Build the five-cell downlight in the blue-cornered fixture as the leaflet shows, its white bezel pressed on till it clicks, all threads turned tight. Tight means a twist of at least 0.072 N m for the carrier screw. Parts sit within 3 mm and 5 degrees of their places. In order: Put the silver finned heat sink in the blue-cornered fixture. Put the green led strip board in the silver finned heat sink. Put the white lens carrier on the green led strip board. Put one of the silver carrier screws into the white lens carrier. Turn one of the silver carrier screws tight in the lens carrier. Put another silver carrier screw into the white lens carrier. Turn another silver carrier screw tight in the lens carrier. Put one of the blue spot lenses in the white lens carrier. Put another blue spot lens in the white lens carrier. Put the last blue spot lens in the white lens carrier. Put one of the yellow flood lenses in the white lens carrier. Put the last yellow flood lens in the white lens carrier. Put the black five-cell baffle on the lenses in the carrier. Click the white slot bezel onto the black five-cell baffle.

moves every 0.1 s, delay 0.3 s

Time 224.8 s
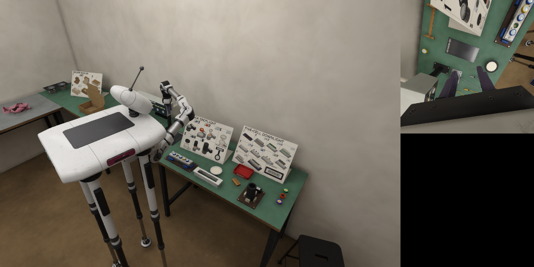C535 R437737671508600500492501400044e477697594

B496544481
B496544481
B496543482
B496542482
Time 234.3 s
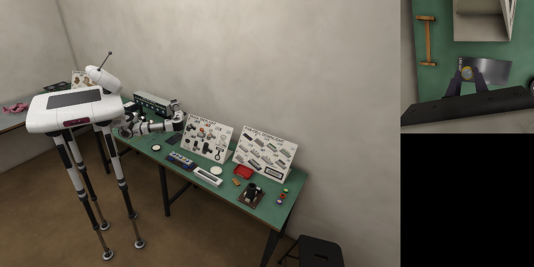C535 R457785682520598492456501410027e460723598

R492495468499533500500e498485479
R493496468500533500500e496480477
R494497468500533500500e496488475
R495499469500533501500
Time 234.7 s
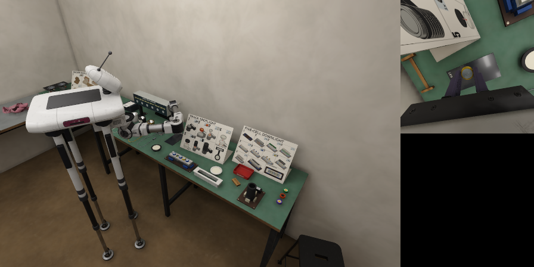C535 R453782668513598483419501442027e460720588

R497500470500533501500
R498501470500533500500
R499501471500533500500
R499502472500533500500
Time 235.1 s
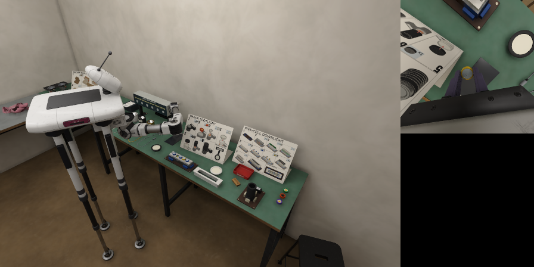C535 R451781654503598479401501487027e458716577

R500502472500533500500
R500502472500533500500
R500502473500533500500
R501502473500533500500
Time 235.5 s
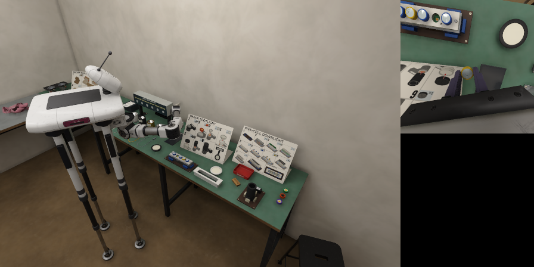C535 R450782642493598480407501537027e454716563

R501502473500532500500e483503465
R501502474500532500500
R502502474500533500500
R502502474500533500500
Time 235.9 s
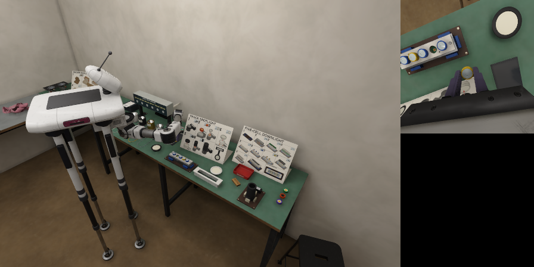C535 R451783630485598486436501576027e448716549

R501502474500533500500
R502502475500532500500
R502502475500532500500
R502504474500533500500
